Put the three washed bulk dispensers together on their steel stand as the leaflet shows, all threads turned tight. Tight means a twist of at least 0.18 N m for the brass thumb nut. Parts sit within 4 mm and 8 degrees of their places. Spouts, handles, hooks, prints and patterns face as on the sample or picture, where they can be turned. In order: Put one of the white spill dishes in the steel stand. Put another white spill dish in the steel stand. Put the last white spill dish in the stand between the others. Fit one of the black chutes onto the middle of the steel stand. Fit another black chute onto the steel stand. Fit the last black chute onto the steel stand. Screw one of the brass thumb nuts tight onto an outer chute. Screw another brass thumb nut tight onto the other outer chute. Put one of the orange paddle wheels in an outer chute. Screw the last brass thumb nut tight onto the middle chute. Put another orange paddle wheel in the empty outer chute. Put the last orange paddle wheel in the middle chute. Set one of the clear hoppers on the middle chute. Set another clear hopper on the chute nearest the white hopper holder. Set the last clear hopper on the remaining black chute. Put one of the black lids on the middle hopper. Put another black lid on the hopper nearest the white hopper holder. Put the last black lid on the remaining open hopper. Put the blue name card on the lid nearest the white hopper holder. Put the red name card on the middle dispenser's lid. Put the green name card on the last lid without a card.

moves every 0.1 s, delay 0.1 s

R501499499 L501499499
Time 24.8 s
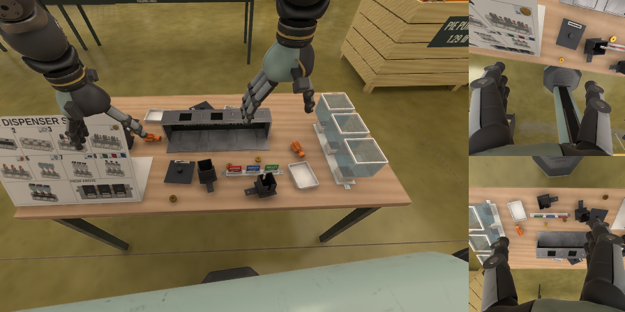C553 R524574337500600501401501487126t500425645i523574647m500574647r477574647e587488294 L423592333500600500599500512126t500576645i523426647m500426647r477426647e384503270

L501494499t500496500i500504500m500504500r500504500
L500486499t500493500i500507500m500507500r500507500
L500482499t500490500i500510500m500510500r500510500
L501483498t500489500i500511500m500511500r500511500
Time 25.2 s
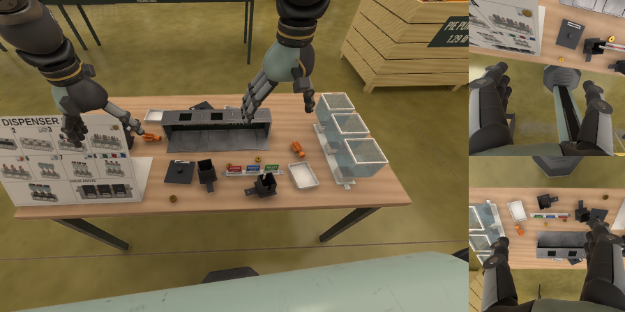C553 R525574337500600501401501487126t500425645i523574647m500574647r477574647e587488294 L423589333500600500599500512122t500571645i523431647m500431647r477431647e384502270

L501488499t500490500i500511500m500511500r500511500
L501494499t500492500i500511500m500511500r500511500
R500500499 Lt500494500i500511500m500511500r500511500
Lt500494500i500511500m500511500r500511500
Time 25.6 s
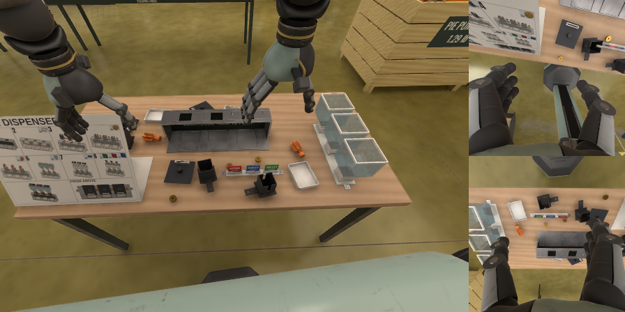C553 R525574338500600501401501487126t500425645i523574647m500574647r477574647e587488294 L423585333500600500599500512098t500560646i523444647m500444647r477444647e385500269

Lt500494500i500511500m500511500r500511500
Lt500493499i500511500m500511500r500511500
Lt500492499i500511500m500511500r500511500
L501499498t500491500i500512500m500512500r500512500
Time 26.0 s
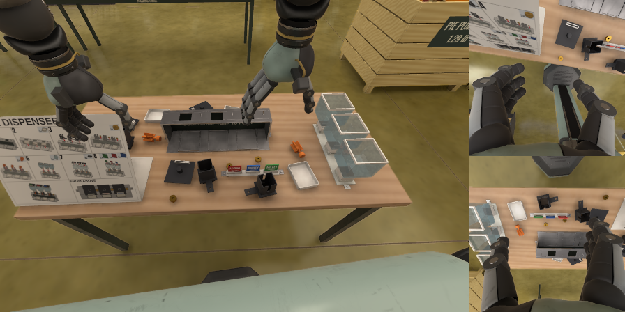C553 R524574337500600501401501487126t500425645i523574647m500574647r477574647e587488294 L423585333500600500599500512079t500554645i523457647m500457647r477457647e385500269

Lt500490500i500512500m500512500r500512500
Lt500489500i500512500m500512500r500512500
Lt500490500i500512500m500512500r500512500
Lt500490500i500511500m500511500r500511500
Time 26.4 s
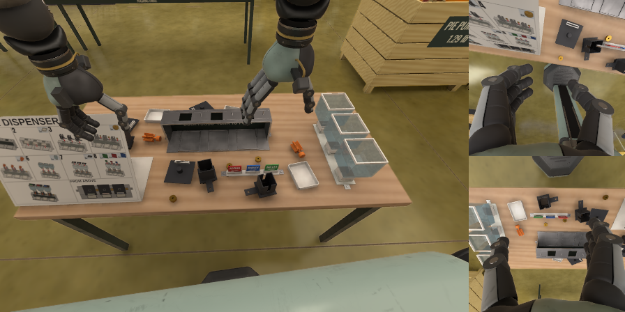C553 R524574337500600501401501487126t500425645i523574647m500574647r477574647e587488294 L423585332500600500599500512056t500544645i523470647m500470647r477470647e385500268

Lt500490500i500506500m500506500r500506500
Lt500489500i500504500m500504500r500504500
Lt500488500 B503501500
Lt500487500 B509503499
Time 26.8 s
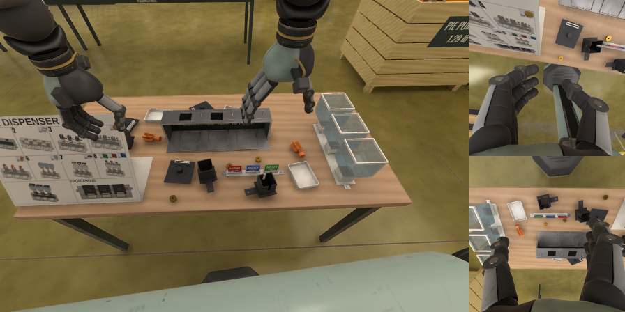C553 R524574337500600501401501487126t500425645i523574647m500574647r477574647e587488294 L423585332500600500599500512037t500533645i523478647m500478647r477478647e385500268

Lt500494498i500504499m500504499r500504499 B516506497
Lt500499500i500501500m500501500r500501500 B524509496
Lt500498500 B532512495
Lt500494499i500502499m500502499r500502499 B538514494
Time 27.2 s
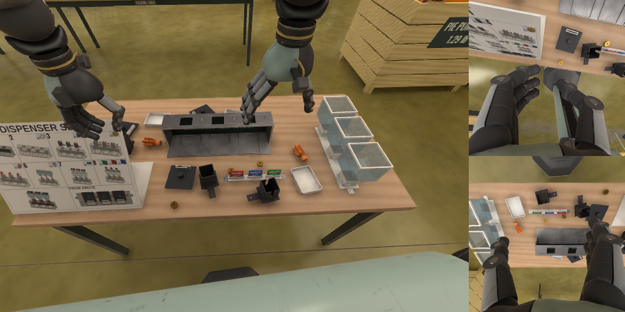C553 R524574338500600501401500487126t500425645i523574647m500574647r477574647e587488294 L423584333500600500599500512027t500525645i523481647m500481647r477481647e386500268

Lt500499500i500499500m500499500r500499500 B543516493
L500499498t500498500 B547517493
B551518492
B554519491
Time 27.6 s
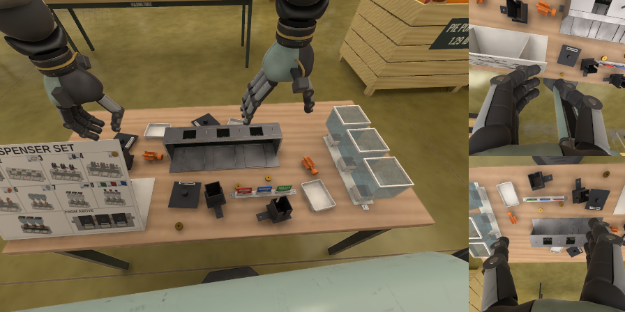C553 R524574338500600501401501487126t500425645i523574647m500574647r477574647e588488292 L423585333500600500599500512025t500523645i523480646m500480646r477480646e386500266

B556520491
B555520492
B555519492
B553519492
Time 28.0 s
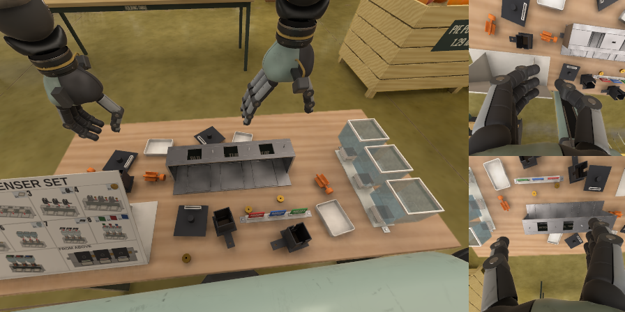C553 R524574337500600501401501487126t500425645i523574647m500574647r477574647e588488292 L423585332500600500599500512025t500522645i523480647m500480647r477480647e387500265

B548517492
B544516492
B540514494
B535513495
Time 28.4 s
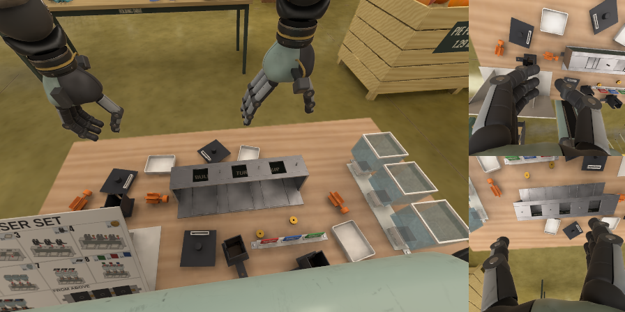C553 R525574337501600501401501487126t500425645i523574647m500574647r477574647e588488292 L423585332500600500599500512025t500522645i523480647m500480647r477480647e386500265

B527510496
B520507497
B513505498
hold
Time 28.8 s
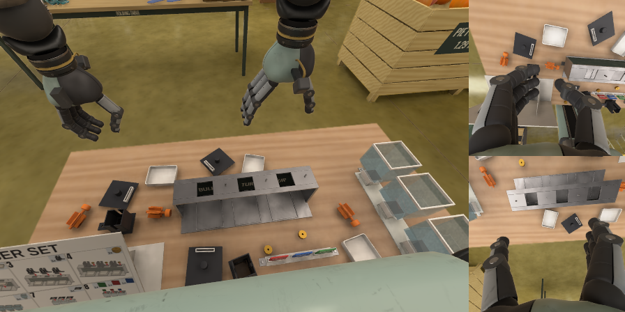C553 R525574337501600501401501487126t500425645i523574647m500574647r477574647e588488292 L423585332500600500599500512025t500522645i523480647m500480647r477480647e386500266

hold
hold
hold
hold
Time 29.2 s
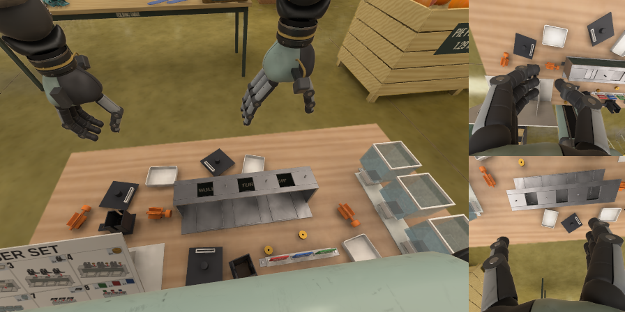C553 R524574337500600501401501487126t500425645i523574647m500574647r477574647e587488295 L423584332500600500599500512025t500522645i523480647m500480647r477480647e385500269

hold
hold
hold
hold
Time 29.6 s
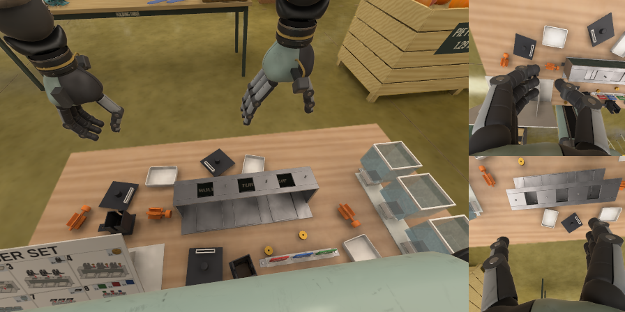C553 R524574337501600501401501487126t500425645i523574647m500574647r477574647e587488294 L423585332500600500599500512025t500522645i523480647m500480647r477480647e385500268

R500511509500506500500t500503500i500497500m500497500r500497500 L497512505
R499524521500512499500t500507500i500493500m500493500r500493500 L493527513500501499500
R497536532500519498500t500510500i500490500m500490500r500490500 L490541520500501498500
R496541536500525498500t500511500i500489500m500489500r500489500 L487547522500501497500
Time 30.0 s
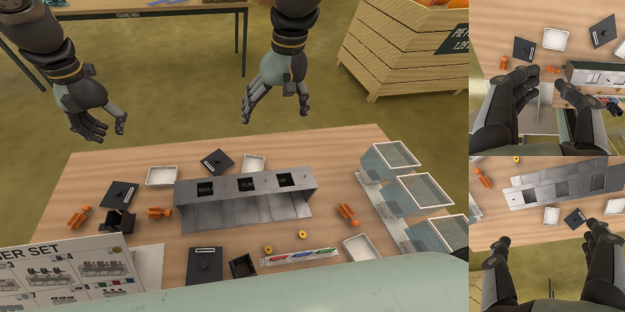C553 R524581344501600501400501499122t500429645i523569647m500569647r477569647e584491299 L421592337501600500599499511025t500522645i523480647m500480647r477480647e384503272

R497543534499529498500t500509499i500489499m500489499r500489499e478526531 L488551520501502497500e493533520
R499541529500532498500t500507500i500489500m500489500r500489500e479528528 L490551517501502497500e491538519
R499539525500534498500t500506500i500489500m500489500r500489500e481530526 L491553513501502496500e491543517
R499538521499535498500t500506500i500489500m500489500r500489500 L493554511502502496500e491545515
